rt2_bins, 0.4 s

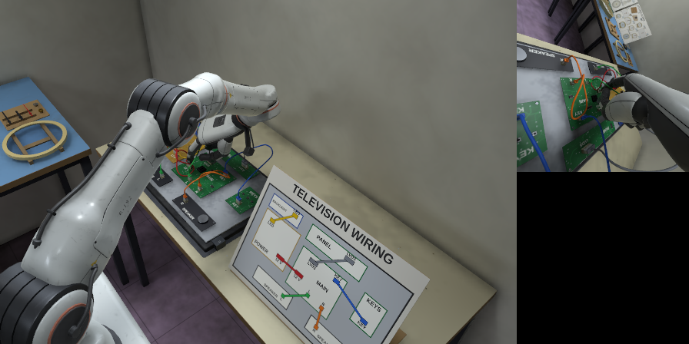R 652 427 77, 23 20 -95, -65 76 0, 0, tips 47 111 134, 41 156 172, 8 57 91, -14 53 84, -31 53 77. Base. Camera 87 -459 967, 46 58 -67, 78 -62 0

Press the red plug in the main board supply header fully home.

0 128 128 126 128 128 128 255 128 128 128 128 128 128 128 128 128 128 128 128 128 128 128 128 128 128
